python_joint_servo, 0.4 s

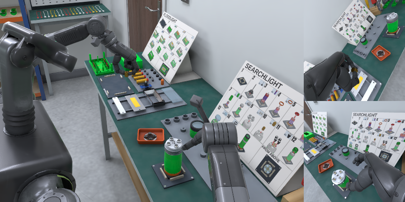R joints 102 59 -79 115 -87 53 -115, 492 -104 969, -18 63 -76, 98 15 -11, 67, tips 15 6 124, 24 88 125, 6 88 125, -10 40 66, -21 39 59. L joints 126 73 -94 102 107 -72 -8, 492 331 1006, 0 0 -100, -79 61 0, 4, tips 17 -34 106, 18 -60 108, 6 -45 63, -11 -43 56, -22 -42 51. Torso joints 179. Base. Camera 33 -611 1533, 44 72 -53, 85 -52 0
right.servo_j([1.772, 1.021, -1.378, 2.001, -1.521, 0.929, -2.012])
right.gripper.move(0.067)
right.move_thumb(0.015, 0.006, 0.124)
right.move_index(0.024, 0.088, 0.125)
right.move_middle(0.006, 0.088, 0.125)
right.move_ring(-0.010, 0.040, 0.066)
right.move_little(-0.021, 0.039, 0.059)
left.servo_j([2.203, 1.278, -1.641, 1.774, 1.863, -1.264, -0.131])
left.gripper.move(0.004)
left.move_thumb(0.017, -0.034, 0.106)
left.move_index(0.018, -0.060, 0.108)
left.move_middle(0.006, -0.045, 0.063)
left.move_ring(-0.011, -0.043, 0.056)
left.move_little(-0.022, -0.042, 0.051)
torso.move(0.179)
base.move(0.000, 0.000, 0.000)

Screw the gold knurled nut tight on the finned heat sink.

right.servo_j([1.383, 1.060, -1.222, 1.877, -0.979, 0.648, -2.634])
left.servo_j([2.300, 1.142, -1.727, 2.002, 1.616, -1.229, 0.526])
left.gripper.move(0.000)
left.move_thumb(0.018, -0.040, 0.103)
left.move_index(0.019, -0.053, 0.104)
